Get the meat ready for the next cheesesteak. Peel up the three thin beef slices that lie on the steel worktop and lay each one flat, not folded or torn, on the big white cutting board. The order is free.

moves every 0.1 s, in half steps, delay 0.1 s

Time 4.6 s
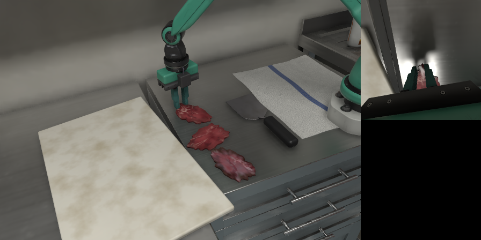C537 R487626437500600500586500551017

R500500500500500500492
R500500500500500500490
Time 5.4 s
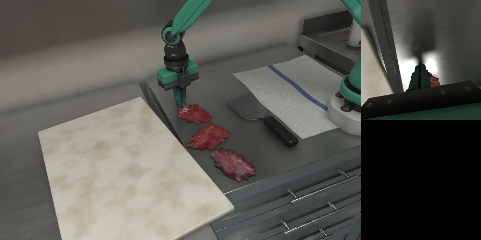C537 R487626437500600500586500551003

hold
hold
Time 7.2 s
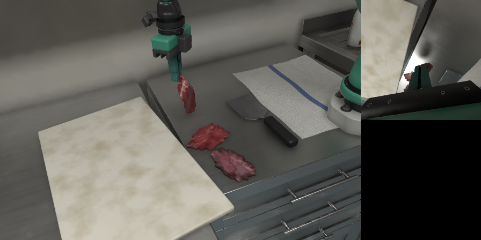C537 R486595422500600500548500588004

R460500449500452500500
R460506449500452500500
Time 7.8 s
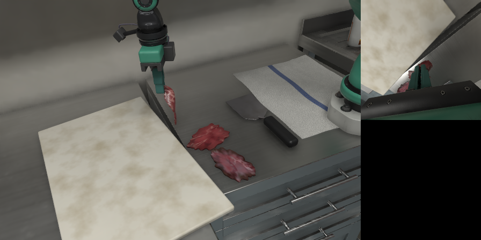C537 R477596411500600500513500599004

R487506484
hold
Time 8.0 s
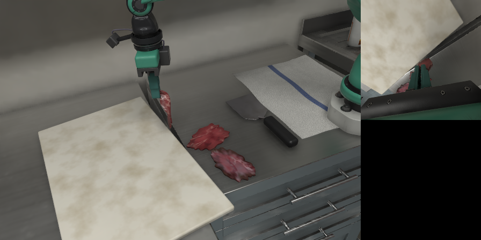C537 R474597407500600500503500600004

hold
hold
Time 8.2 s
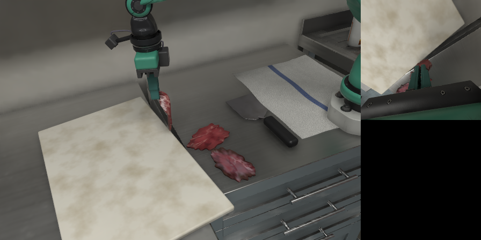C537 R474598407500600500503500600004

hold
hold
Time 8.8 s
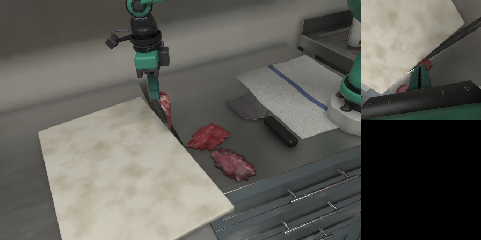C537 R474598407500600500503500600004

R451522502499500504500
R431534503501500506500
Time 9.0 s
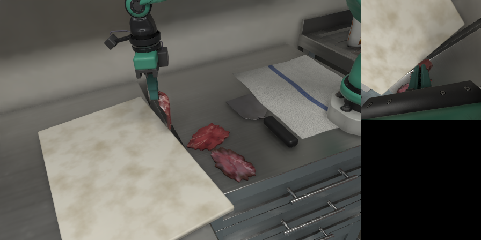C537 R472598407500600500503500600004

R422536503501500508500
R418538503501500508500
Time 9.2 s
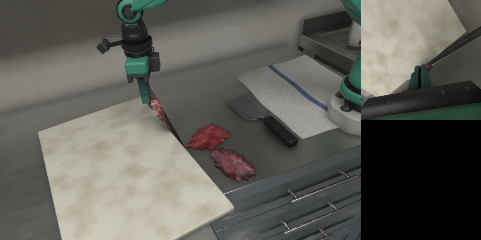C537 R466601407498600500503500600004

R416538502501500508500
R418540503501500508500
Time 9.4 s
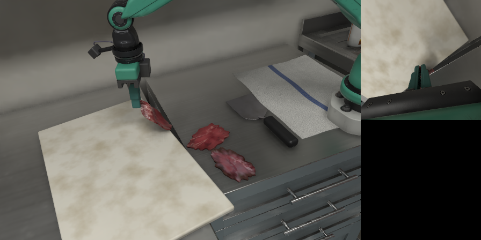C537 R459604407496600500503500600004

R418540503501500508500
R422542503501500508500
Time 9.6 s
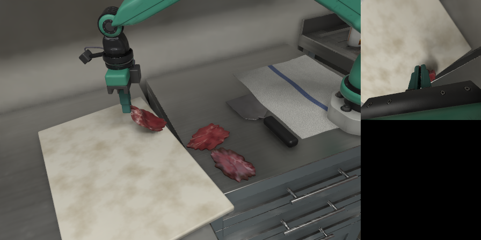C537 R454607407494600500503500600004

R427544502501500508500
R435548503501500508500
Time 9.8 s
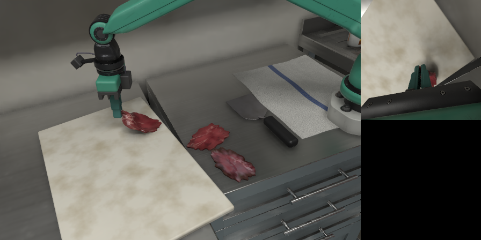C537 R446611408492600500503500600004

R441548502
R449544502
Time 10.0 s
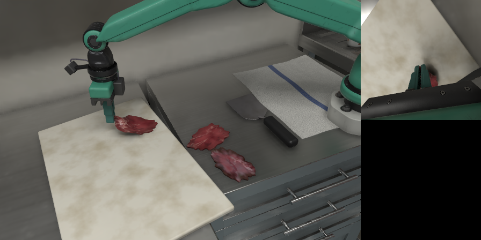C537 R440615408490599500503500600004

R457538501499500504540
R471526501500500502540
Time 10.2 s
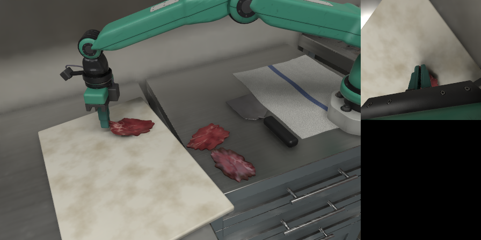C537 R436619408489599500503500600004

R486514500500500502540
R496504499500500500540
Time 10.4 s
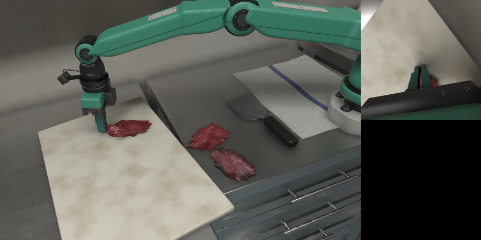C537 R433621408488599500503500600016

R500500500500500500540
R500500500500500500523
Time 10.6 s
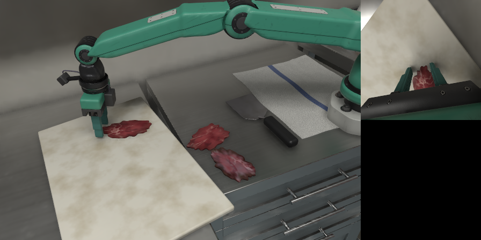C537 R433621408488599500503500600055

R500500500
hold
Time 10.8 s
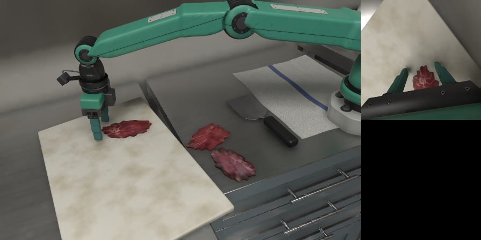C537 R433621408488599500503500600068

hold
hold
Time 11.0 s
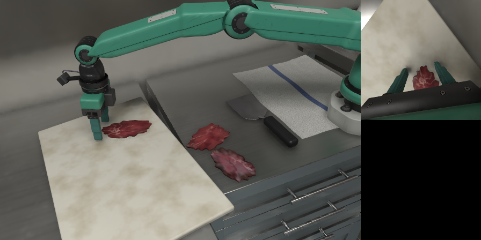C537 R433621408488599500503500600068

R511474496500496500500
R526452492500492498500
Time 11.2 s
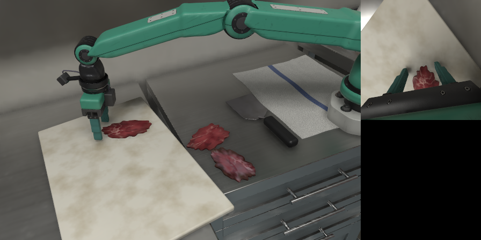C537 R433621408488599500503500600068

R547444486501486496500
R566458483501482494500
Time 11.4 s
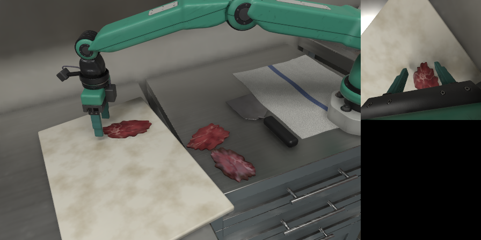C537 R435618407488599500501500600068

R579472479501478494500
R594480473501476492500
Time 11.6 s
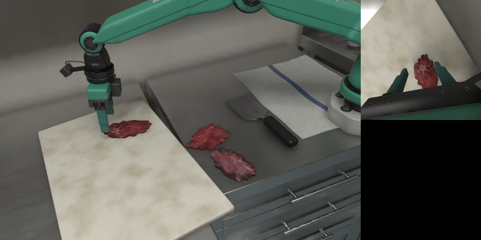C537 R441613406490600500495500600068

R607486469502472490500
R619492465502468490500
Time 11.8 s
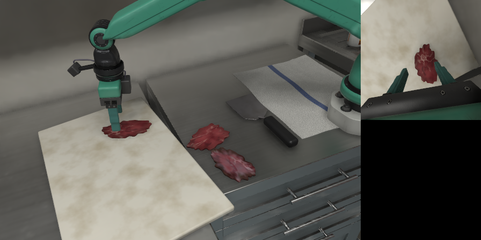C537 R449612403492600500488499599068

R628496462502466488500
R632502461502464490500
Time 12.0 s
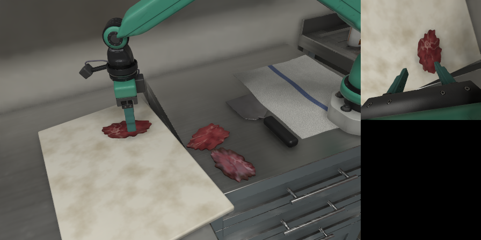C537 R459611400494600500478499598068

R632508461502464490500
R628518464501466492500
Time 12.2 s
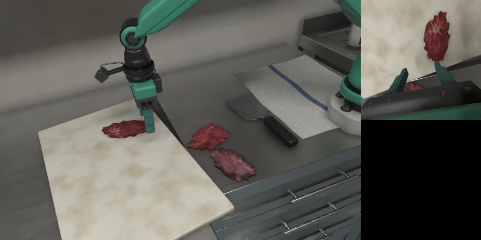C537 R470611397497600500468499595068

R619528467501468496500
R602538470500474498500
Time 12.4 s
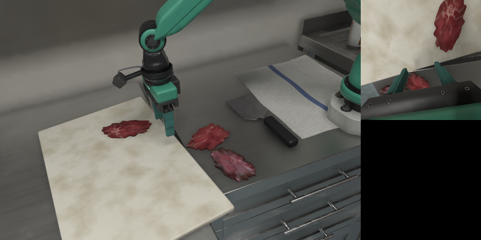C537 R481613394499600500459500591068

R585544476500480498500
R558536483500488498500
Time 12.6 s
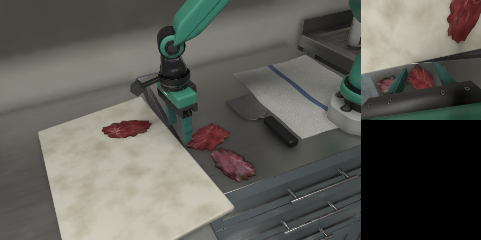C537 R489616392499600500452500588068

hold
hold
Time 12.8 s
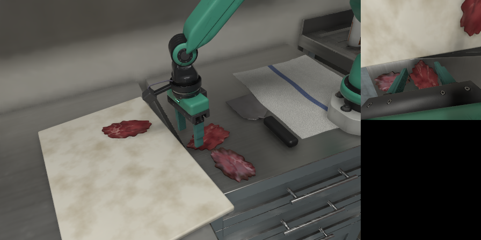C537 R494619390500600500449500586068

hold
hold
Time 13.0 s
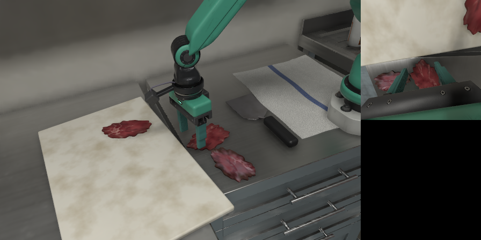C537 R495620390500600500448500586068

R502516500
R504530501
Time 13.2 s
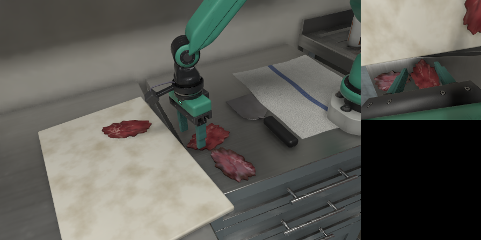C537 R495619390500600500449500586068

R506538501
R504534501
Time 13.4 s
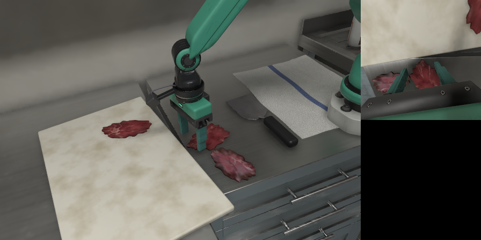C537 R495622390500600500449500586068

R502524500
R500516500
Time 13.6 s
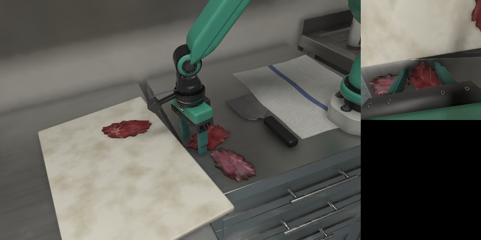C537 R495625390500600500449500586068

hold
hold
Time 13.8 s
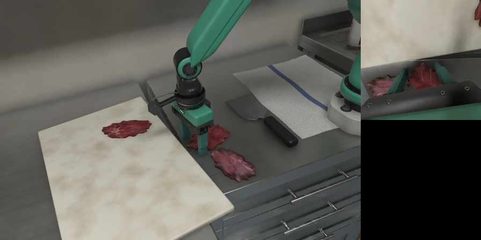C537 R495626390500600500449500586068

hold
R500502500500498500460
